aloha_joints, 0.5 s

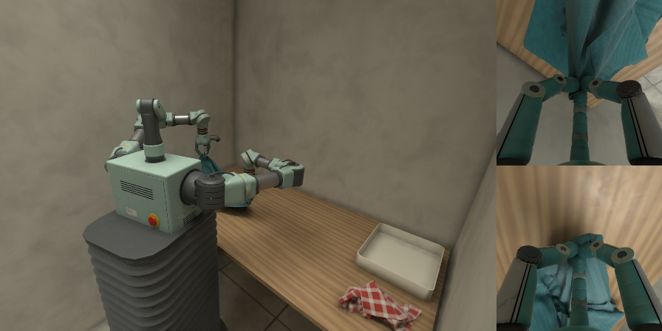R joints 86 34 -90 105 -128 108 79, 484 -144 914, 0 0 -100, -73 68 0, 1, tips 0 -10 143, 6 3 142, -7 4 142. L joints 113 32 -102 87 -118 111 -113, 576 208 1081, 15 10 -98, -62 -77 -18, 2, tips 0 11 144, 7 -5 142, -7 -3 142. Torso joints 354. Base. Camera -515 -616 1531, 84 40 -36, 44 -90 2
[1.970, 0.562, -1.783, 1.511, -2.052, 1.931, -1.967, 0.01, 0.000, 0.011, 0.144, 0.007, -0.005, 0.142, -0.007, -0.003, 0.142, 1.508, 0.595, -1.564, 1.834, -2.240, 1.888, 1.386, 0.00, 0.000, -0.010, 0.143, 0.006, 0.003, 0.142, -0.007, 0.004, 0.142, 0.354, 0.000, 0.000, 0.000]

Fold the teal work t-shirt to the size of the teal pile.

[1.996, 0.558, -1.803, 1.520, -2.033, 1.935, -2.088, 0.11, 0.000, -0.009, 0.131, -0.016, 0.009, 0.123, 0.017, 0.010, 0.123, 1.399, 0.739, -1.625, 1.954, -2.301, 1.758, 1.262, 0.10, 0.000, 0.008, 0.132, -0.017, -0.010, 0.123, 0.016, -0.009, 0.124, 0.354, 0.000, 0.000, 0.000]
